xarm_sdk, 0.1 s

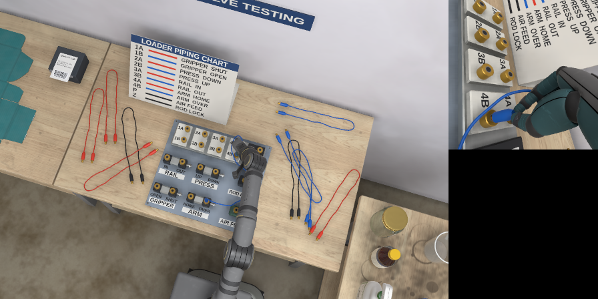R 659 96 92, 8 -5 -100, 71 71 2, 0, tips 12 38 103, 13 50 106, 6 37 56. Base. Camera 102 19 1957, 28 7 -96, 29 -96 2
arm.set_servo_cartesian([658.7, 96.0, 91.9, 179.0, 5.3, 134.8])
arm.set_gripper_position(0)
arm.move_thumb(11.7, 37.9, 102.5)
arm.move_index(13.3, 50.3, 105.6)
arm.move_middle(5.9, 37.1, 56.0)
base.move(0.0, 0.0, 0.0)

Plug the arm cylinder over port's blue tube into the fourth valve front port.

arm.set_servo_cartesian([655.1, 97.7, 76.0, 179.7, 5.0, 135.0])
arm.move_thumb(13.2, 37.8, 102.8)
arm.move_index(14.4, 43.3, 103.6)
arm.move_middle(5.7, 37.0, 56.5)
